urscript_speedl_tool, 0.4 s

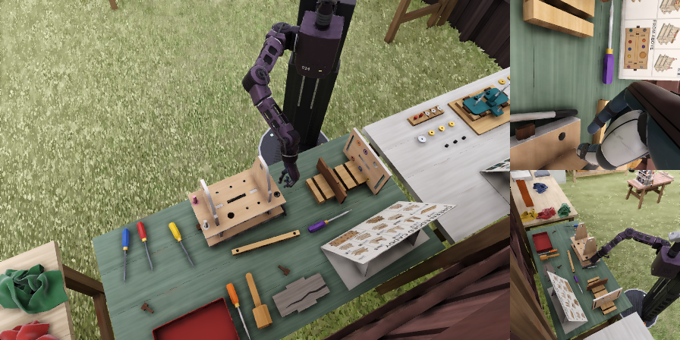R 129 1177 609, -53 78 -32, 77 29 -57, 6, tips 13 26 105, 13 53 105, 5 37 62, -8 34 55, -18 33 50. Base. Camera 1300, 1 87 50, 100 -1 0

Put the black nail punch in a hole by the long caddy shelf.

speedl(in_tool([0.026, 0.041, 0.066, 0.04, 0.07, 0.68]), a=5)
rq_move(255)
set_thumb([-0.001, 0.015, 0.000])
set_index([0.002, -0.013, 0.000])
set_middle([0.000, 0.000, 0.000])
set_ring([0.000, 0.000, 0.000])
set_little([0.000, 0.000, 0.000])
set_base([0.000, 0.000, 0.000])
